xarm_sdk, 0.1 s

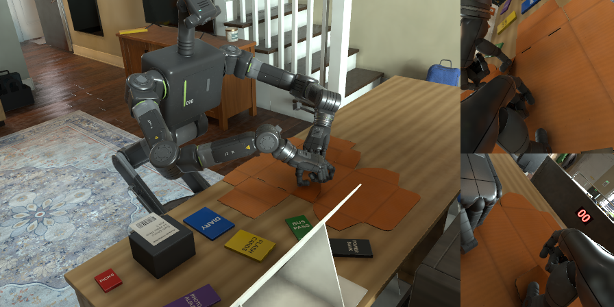R 700 -54 20, 20 14 -97, 78 57 25, 26, tips 16 18 106, 16 75 108, 6 43 74, -10 40 66, -22 39 60. L 600 60 -1, 1 0 -100, -25 97 0, 26, tips 16 -18 106, 16 -75 107, 6 -44 74, -10 -40 66, -22 -39 60. Base. Camera 1282 -980 728, -63 61 -48, 72 69 -6
right.set_servo_cartesian([700.1, -54.0, 20.2, 165.7, 0.2, 126.1])
right.set_gripper_position(227)
right.move_thumb(16.0, 18.5, 106.5)
right.move_index(16.3, 75.0, 107.6)
right.move_middle(5.9, 43.1, 74.5)
right.move_ring(-10.0, 40.1, 65.6)
right.move_little(-21.6, 39.1, 59.9)
left.set_servo_cartesian([599.6, 59.9, -1.0, -179.7, 0.3, -165.7])
left.set_gripper_position(232)
left.move_thumb(16.2, -18.2, 106.2)
left.move_index(16.3, -75.2, 107.4)
left.move_middle(6.2, -43.8, 73.8)
left.move_ring(-9.8, -40.2, 66.4)
left.move_little(-21.7, -39.3, 59.5)
base.move(0.0, 0.0, 0.0)

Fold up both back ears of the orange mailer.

right.set_servo_cartesian([700.7, -53.9, 23.5, 164.6, 0.2, 126.8])
right.set_gripper_position(228)
right.move_thumb(16.1, 18.4, 106.0)
right.move_index(16.1, 75.1, 107.6)
right.move_middle(6.0, 43.3, 73.8)
right.move_ring(-10.0, 40.1, 65.4)
right.move_little(-21.4, 39.1, 60.1)
left.set_servo_cartesian([599.1, 60.2, -4.8, -180.3, 0.2, -165.8])
left.set_gripper_position(247)
left.move_thumb(15.9, -18.1, 105.7)
left.move_index(15.3, -78.7, 109.5)
left.move_middle(5.5, -43.5, 73.6)
left.move_ring(-9.9, -40.8, 65.8)
left.move_little(-21.5, -39.3, 59.5)
base.move(0.1, -0.1, 0.0)
